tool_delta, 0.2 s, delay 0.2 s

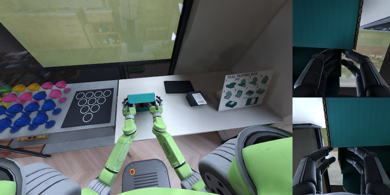R 61 617 473, -8 10 99, -100 -3 -7, 32, tips 19 -26 146, 18 22 147, -18 22 146, -18 -24 146. L -137 613 456, -16 9 98, -99 4 -16, 0, tips 19 6 146, 18 -8 146, -18 -7 146, -18 6 145. Base. Head -7 52. Camera 1482, 0 78 62, 100 0 0

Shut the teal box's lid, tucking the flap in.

R504498457499502500515t500494501i500509500m500508500r500493500 L504501501500502500500t500484492i500522488m500523488r500481492 B500500500 E500500
